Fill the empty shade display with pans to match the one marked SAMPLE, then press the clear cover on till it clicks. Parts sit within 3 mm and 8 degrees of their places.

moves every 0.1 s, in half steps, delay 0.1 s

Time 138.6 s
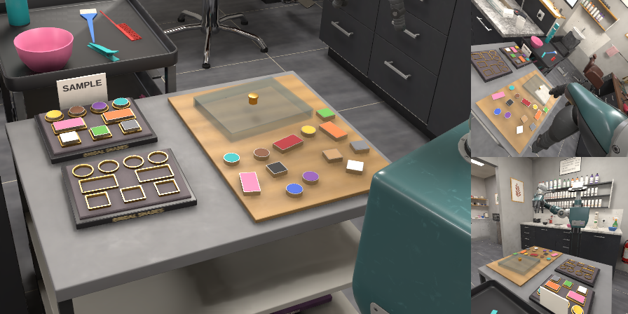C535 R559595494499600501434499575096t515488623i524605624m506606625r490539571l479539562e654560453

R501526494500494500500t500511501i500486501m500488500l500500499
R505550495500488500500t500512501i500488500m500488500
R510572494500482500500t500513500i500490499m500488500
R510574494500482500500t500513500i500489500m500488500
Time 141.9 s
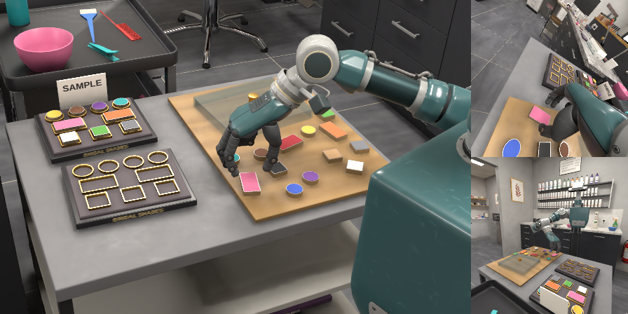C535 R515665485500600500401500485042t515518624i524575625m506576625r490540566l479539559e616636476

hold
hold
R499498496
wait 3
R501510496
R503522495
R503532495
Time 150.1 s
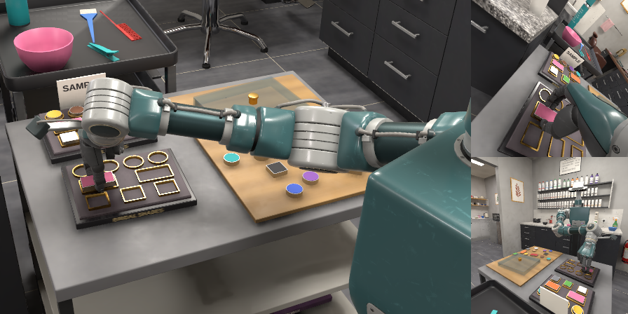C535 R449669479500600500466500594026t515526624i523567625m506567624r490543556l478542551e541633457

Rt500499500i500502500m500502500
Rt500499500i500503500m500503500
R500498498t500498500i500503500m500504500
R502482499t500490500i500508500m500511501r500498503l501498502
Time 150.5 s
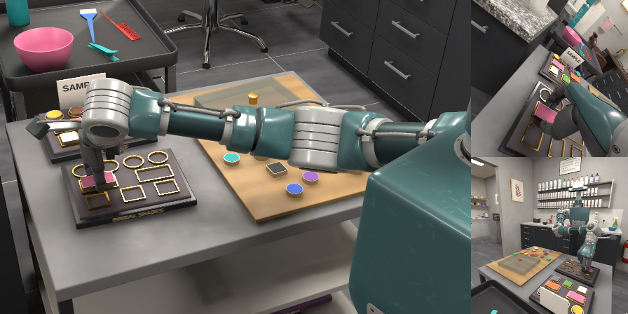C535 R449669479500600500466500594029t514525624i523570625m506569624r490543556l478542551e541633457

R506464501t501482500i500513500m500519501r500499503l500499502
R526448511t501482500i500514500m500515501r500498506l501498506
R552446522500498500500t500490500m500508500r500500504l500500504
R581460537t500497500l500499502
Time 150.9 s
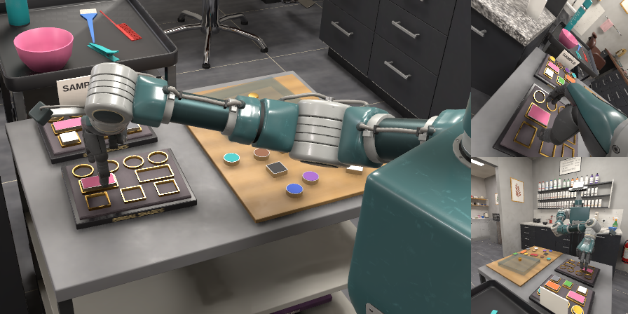C535 R452662480500600500466500594062t515508624i523584625m506586625r490541561l478540555e542631459

R598480544500496500500r500500502l500500502e589514558
R608496548500496500500r500500502e599518556
R608498548500494500500r500500502e603516549
R606500547r500500502l501500502e604514539
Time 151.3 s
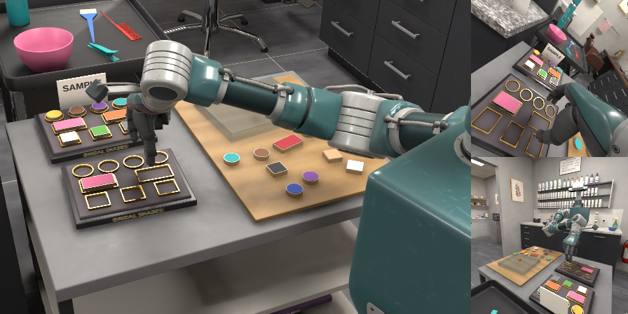C535 R471658490499600501464499593064t515507624i523586625m506587625r490541564l478540558e559634470

R606498547498494500500
R606500547499494498500r500499501
R606500547500494498500r500499501
R606498547500494500500
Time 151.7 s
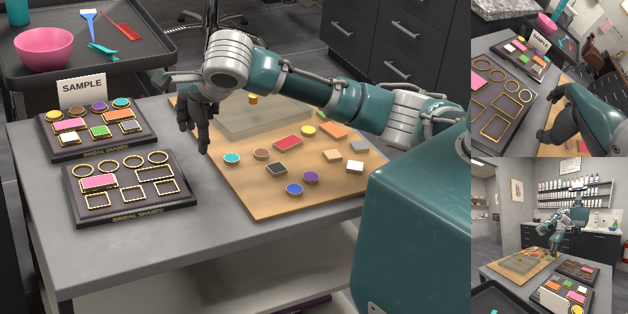C535 R493658500500600500460500592064t515507624i523586625m506587625r490541565l479540559e580636476

R606498547500494500500
R606498547500494500500e612482508
R606500547500494498500
R606498547500494498500
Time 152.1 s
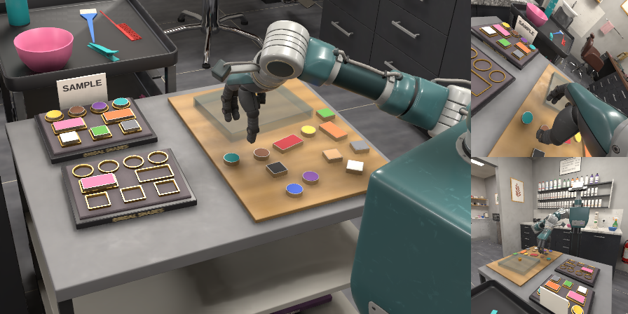C535 R514658510499600500456500590064t515507624i523586625m506587625r490540566l479540560e602635479

R606498547
R606498547500496500500
R606500547500494500500
R606500547
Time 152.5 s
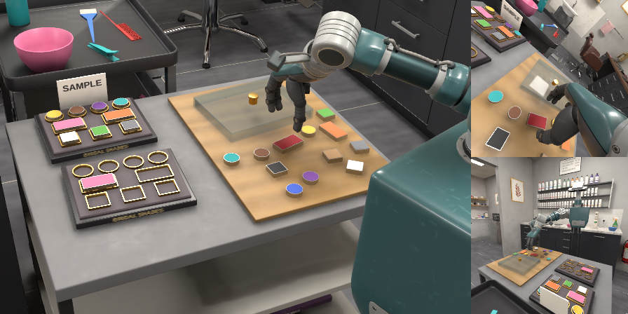C535 R535658520500600500453500588064t515507624i523586625m506587625r490540566l479540560e623629477

R604502547500496500500
R593514542
R574526533500498500500
R545532518
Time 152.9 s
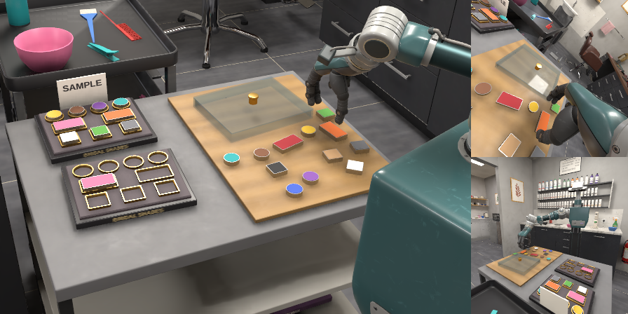C535 R557661530500600500451500587064t515507624i523586625m506587625r490540566l479540560e643619471

R519530505
R502520499
R499508498500500500500
hold
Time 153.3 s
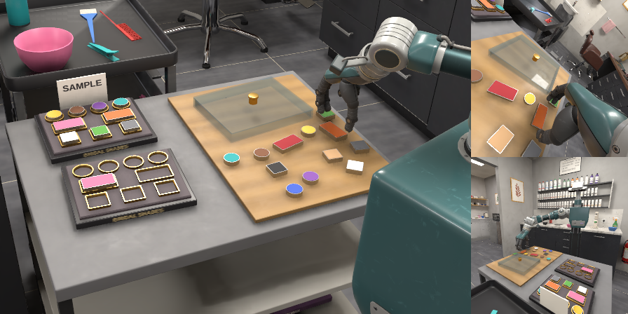C535 R559665531500600500450500587064t515507624i523586625m506587625r490540566l479540560e645619469

R501500496
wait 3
R499508498500496500500
R499520496500492500500
R499530496500490500500
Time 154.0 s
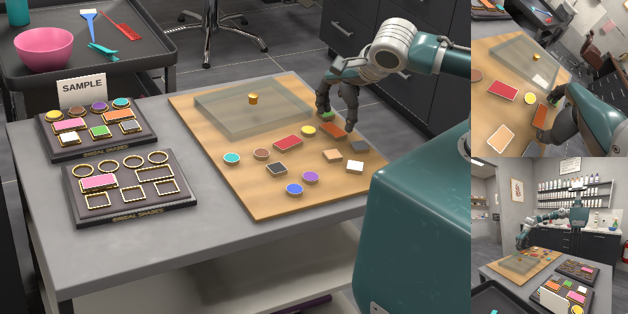C535 R559666531500600500450500586064t515507624i523586625m506587625r490540566l479540560e645619469

R499528496500492500500
R500524498
R500516498
R500508498
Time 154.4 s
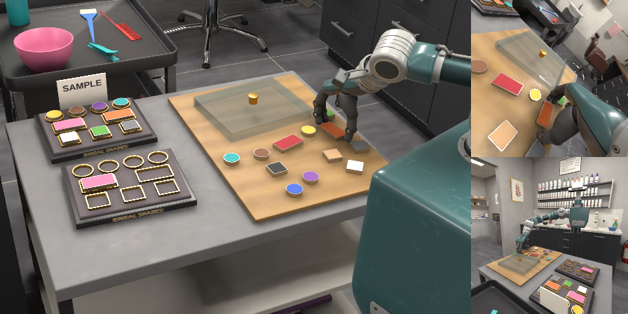C535 R559672531500600500445500584064t515507624i523586625m506587625r490540566l479540560e645620469

R499504496
hold
Ri501501500m500500501
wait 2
R499500496t500507500i500494500m500495500
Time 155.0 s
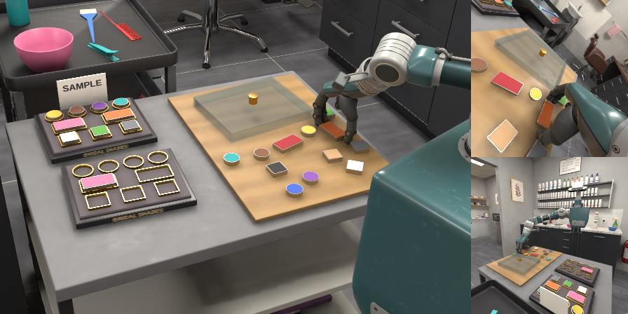C535 R559672531500600500445499584064t515507624i524587625m506586625r490540566l479540560e645620469

R499496496t500512500i500488500m500489500
Rt500505500i499498500m500498500
R499496496t500508500i499498500m500497500r500500498l500500498
Rt501514499i499497500m500496499r500500497
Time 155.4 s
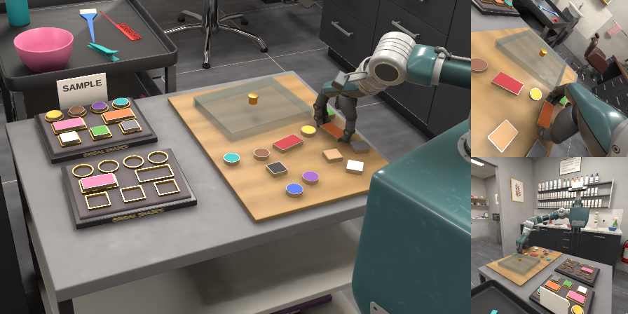C535 R559672531500600500445500584054t515512624i524581626m506581625r490540566l479540560e645620469

R499496498t501514499i500493500m500493499l501500497
Rt501514498i500491499m500491498r500500497
R499494498r500500497l501501498
R499478498t500514498l500500498
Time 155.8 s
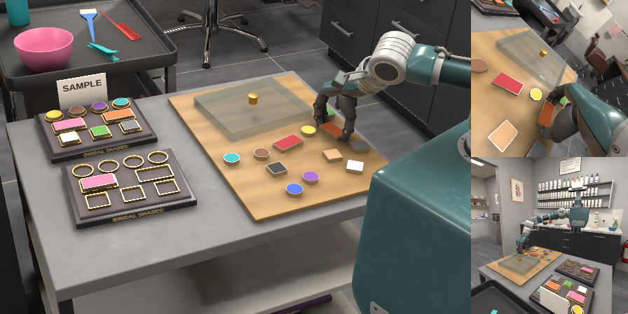C535 R559672531500600500445500584051t515514624i524581626m506581625r490540562l479540556e645620469

R497460495502498500500m500492499r500500497l500500498
R480440489502488500500e494486509
R458434477500478500500t501515498r500501497l500501498e482492516
R427446463500468500500
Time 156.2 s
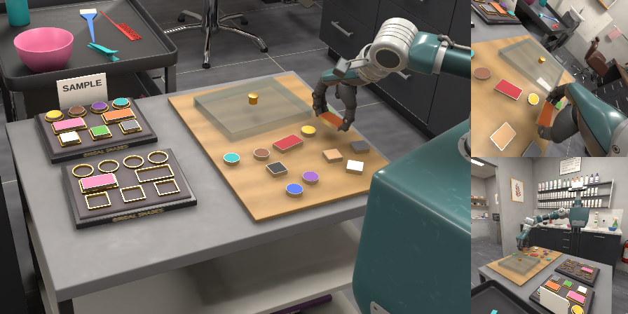C535 R556663529500600500441499581051t515514624i524580625m507580625r490540559l479540554e645619469

R409470452500462500500
R402490448500458500500r500501498l500501498
R407494452500458500500
R413498453500458500500
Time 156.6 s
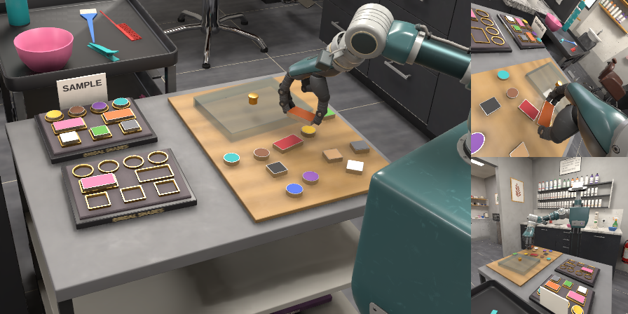C535 R539658521500600500422500563051t515514624i524580625m507580625r490541557l478541552e635623474

R415498454500458500500r500501499
R417498454500458500500
R418498457500458502500
R418498457500458502500
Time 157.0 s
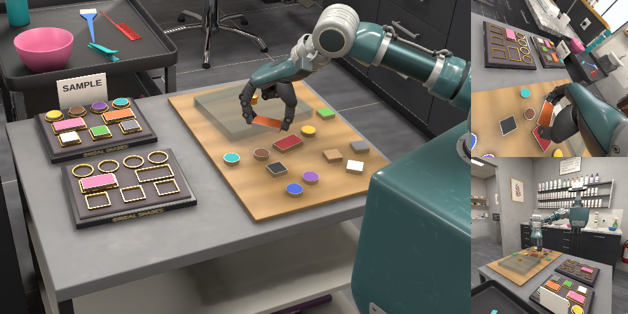C535 R522658512501600500407500538051t515514624i524580625m507580625r490542556l478542551e622628478

R420498457500458502500
R418498457500458500500
R416500456500460500500
R413498453500460500500
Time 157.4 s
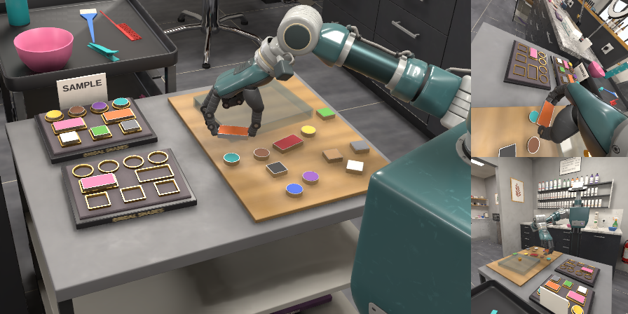C535 R505658504500600500400500509051t515514624i524580625m507580625r490542556l478542551e607631480

R411500451500458502500
R406498449500458502500
R402502448500460502500
R405506451502466500500
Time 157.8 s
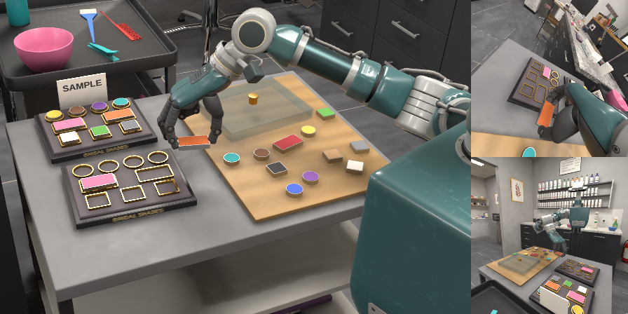C535 R487658495500600499402500481051t515514624i524580625m507580625r490542556l478542551e588632480

R420516457502472500500
R450524471500484500500
R477526486500494502500
R495520495
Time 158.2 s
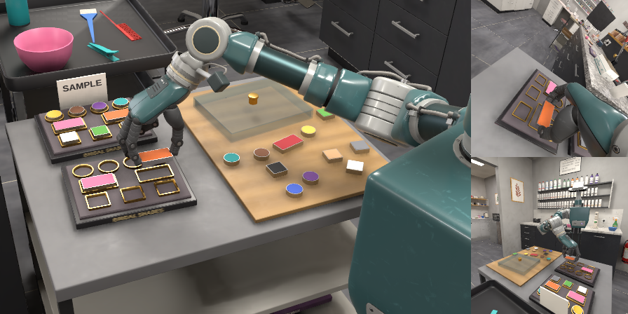C535 R473662488500600500406500465051t515514624i524580625m507580625r490542556l478542551e571631476

R499508496
hold
hold
hold
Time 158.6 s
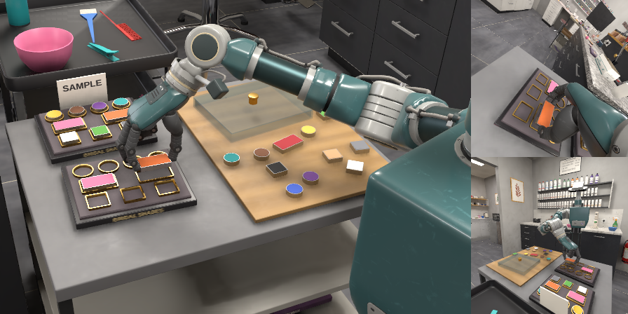C535 R473664488500600500406500465051t515514624i524580625m507580625r490542556l478542551e571633476

hold
R500508500
R500516502500502498500e500498500
R498520500500504498500
R498518500
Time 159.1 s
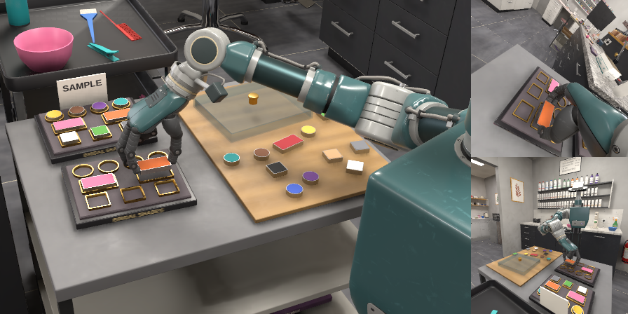C535 R473666488500600500406500466051t515514624i524580625m507580625r490542556l478542551e571633476

R500516498t502515498m499493499r499501500
R500510498
R501504496
R501502496
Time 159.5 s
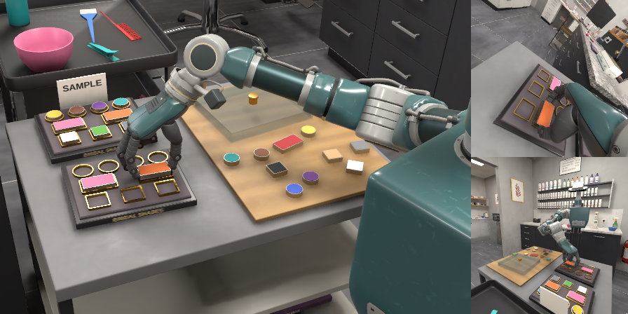C535 R472669488500600500406500467051t516514624i524580625m506580625r490543556l478542551e571634475

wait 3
R500502498
hold
R503502497
hold
R502504499
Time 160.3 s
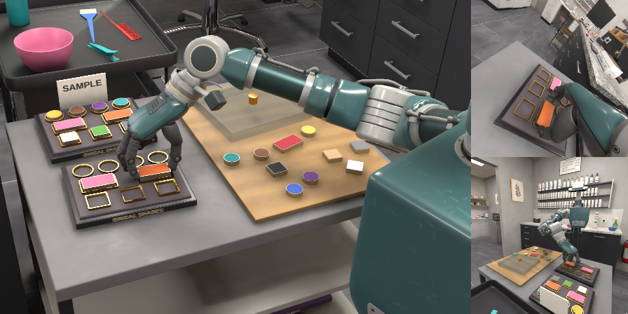C535 R473669488500600500406500467051t516514624i524580625m506581625r490543556l478542551e571634475

hold
hold
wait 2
R500502498t500507499i500496500m500496499
Rt499500500i500499500m500499500
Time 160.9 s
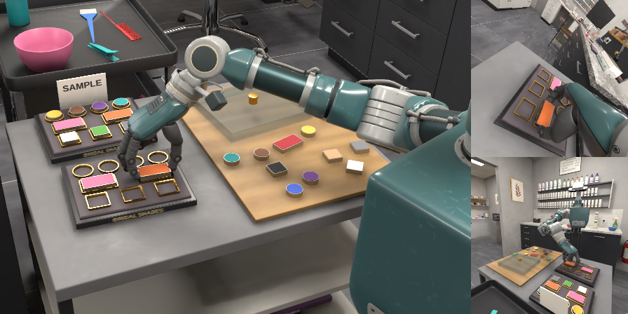C535 R473669488500600500406500466051t516514624i524580625m506581625r490543556l478542551e571634475

Rt500499500i500501500m500501500
Rt500499500i500502500m500502500
Rt500499500i500503500m500503500
R501498496t500498500i500503500m500503500
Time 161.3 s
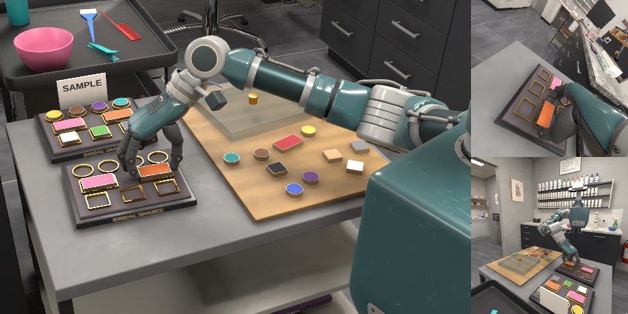C535 R473669488500600500406500467055t515512624i524582625m506583625r490543556l478542551e571634475

R501482496t500493500i500507500m500507500r500498503l501498502
R506464500t500494500r501497504l501497503
R522446510502504500500t500496500i500503500m500503500r500498506l500498505
R546444524500508500500m500499500l500499504
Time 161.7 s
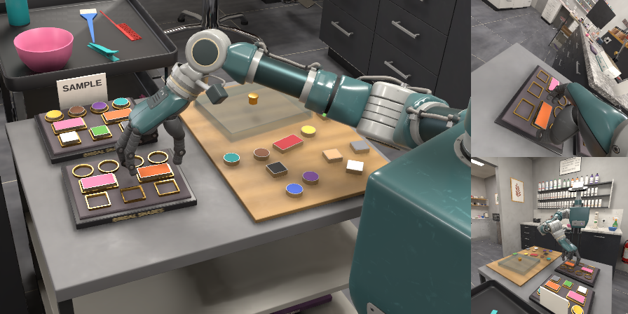C535 R474665489500600500406500467067t515506624i524589625m506589625r490540559l479539554e572633476

R573456539500512500500i500499500r500500503
R591478550500516500500r500500502l501500502
R600494554500520500500r500500502l501500502
R600498554500520500500r500500502
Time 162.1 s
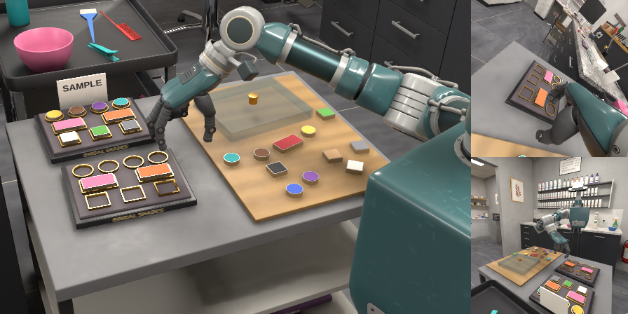C535 R491658499500600500403500478067t515506624i524588625m506587625r490540564l479539558e588631480

R600498554500522500500r500500502l500500502e591492507
R600498554500522498500r500500502
R600498554500524498500
R600500554500522500500
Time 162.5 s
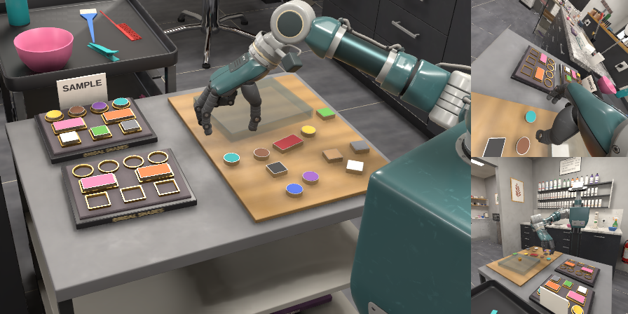C535 R511658510500600501400500493067t515506624i524588625m506587625r490540566l478539560e607630481

R600500554500522500500
R600498554500522500500
R600500554500520498500
R598504554499518498500
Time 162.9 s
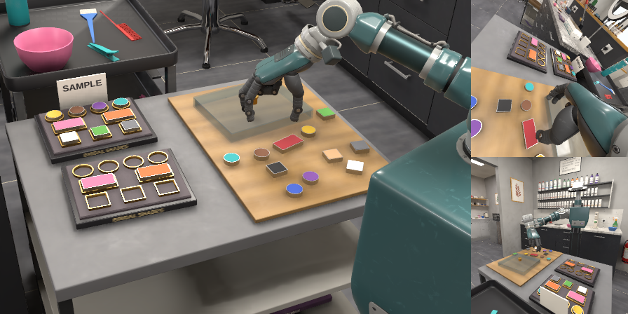C535 R529658520499600500400499506067t515506624i524588625m506587625r490540566l478539560e619628479

R587516547500514498500
R569526536500512500500
R542532521
R516530508
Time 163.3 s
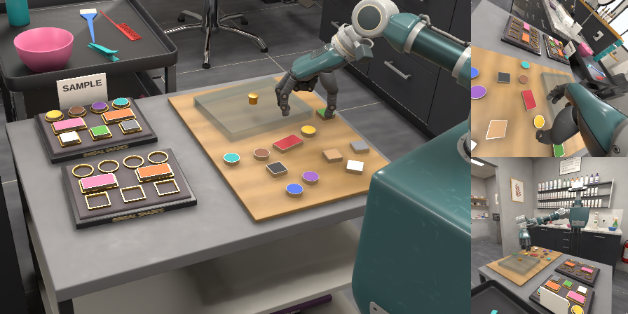C535 R546662530500600500401500516067t515506624i524588625m506587625r490540566l478539560e631625475

R502520499
hold
hold
hold
hold
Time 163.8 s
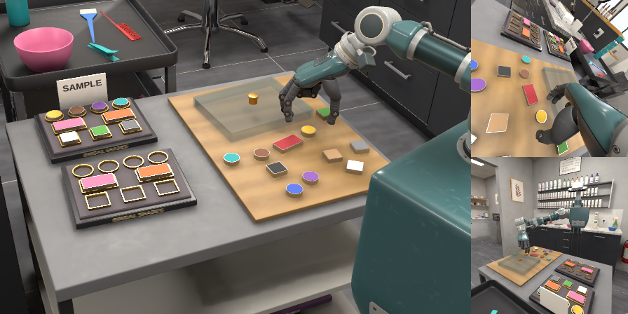C535 R546665530500600500401500516067t515506624i524588625m506587625r490540566l478539560e631626475

R500504498t500506500i500494500m500494500
R500510498500502500500t500511500i500489500m500489500
R500518498t500507500i500493500m500492500
R501520496t500505500i499498500m500498500r500500499l500500499
R501520496t499500500i500498500m500499500r500499500l501500500
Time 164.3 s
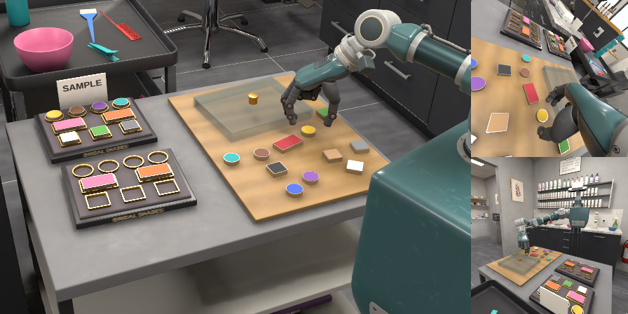C535 R546667530500600500401500517050t515514624i524579625m506579625r490540566l478539560e631627475

R500518498t500503500i500496500m500497500r500500501e500500500
R500516498t499500500i500499500m500499500r500500501
R500512498t500507500i500497500m500497500r500501499l500500499
R499508496t500502500m500499500r500500499l500501500
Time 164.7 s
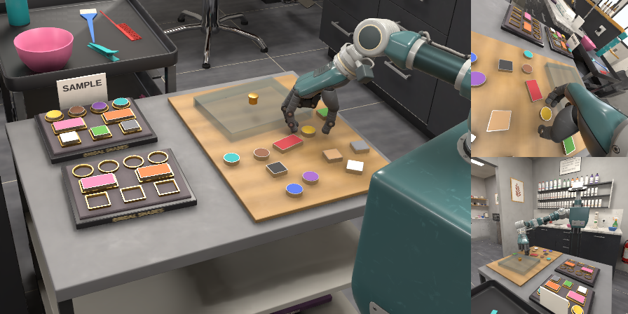C535 R546671530500600500401500517046t515516624i524577625m506577625r490540566l479539560e632627474

R499504496t500503500m500498500
R501502496t500499500r500500501l500500501
R501504496
hold
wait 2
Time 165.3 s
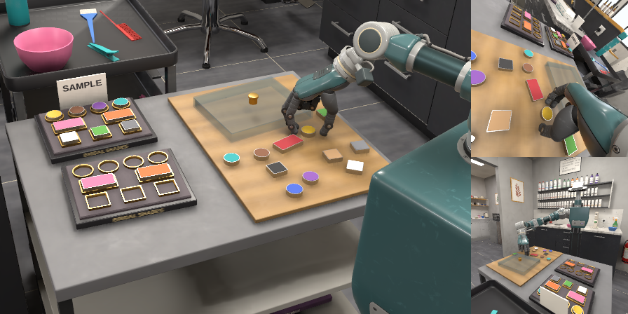C535 R546672530500600500401500517042t515518624i524575625m506575625r490540566l479539560e632628474

R500500498t500505500i500494500m500495500
R500496498t500511500i500489500m500489500
Rt500512500i500487500m500488500
R501496496t500502500i500498500m500499500
Rt501507498i499497499m500498499r500500498l500500498
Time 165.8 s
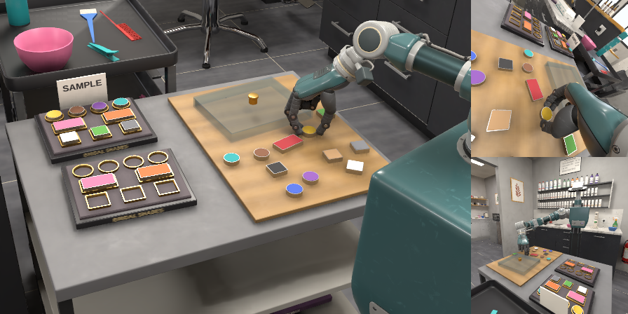C535 R546672530500600500401500517025t515526625i524566626m506566626r490540566l479539560e631628474

Rt501513496i499496498m500496498r500500497l501500497
R499496498t501514496i499493498m500494498
R499494498i499492498m500493498r500500497l501501497
R499480498r500500497
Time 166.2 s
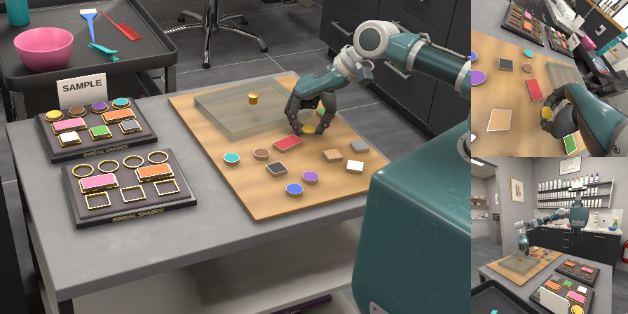C535 R546672530500600500401500517023t515529624i524567625m506567625r490540563l479539557e631627474

R497464497l500500498
R485444492r500500497l500500498
R467436483500502500500
R437446474500506500500r500501497l500501498
